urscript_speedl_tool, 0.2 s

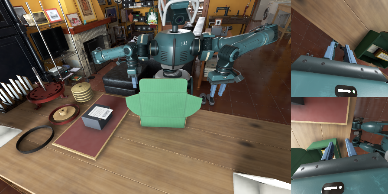R -88 437 734, 1 100 0, 8 0 100, 38. L 330 436 592, -1 100 2, -99 -1 -11, 32. Base. Camera 1450, -4 59 81, 100 6 0

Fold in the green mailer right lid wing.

speedl(in_tool([0.100, -0.170, -0.048, -0.02, -0.87, 0.06]), a=5) # right
rq_move(168) # right
speedl(in_tool([0.112, 0.078, -0.017, -0.64, -0.80, -1.18]), a=5) # left
rq_move(127) # left
set_base([0.000, 0.000, 0.00])
